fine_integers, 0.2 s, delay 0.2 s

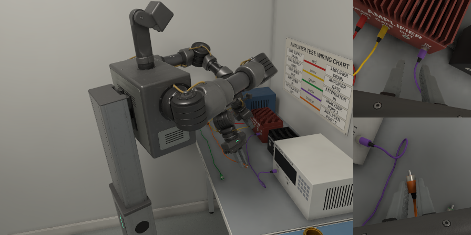R 361 -156 85, 12 -45 -89, -97 -25 0, 14. L 590 58 106, 47 -6 -88, -11 -99 1, 26. Base. Camera -294 -930 836, 38 81 -45, 88 -47 -11
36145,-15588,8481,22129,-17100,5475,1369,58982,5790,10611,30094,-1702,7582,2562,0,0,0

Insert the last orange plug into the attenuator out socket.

38592,-21300,8928,27815,-8842,6881,27,53259,11297,11924,30487,9407,7706,2562,-4,0,4
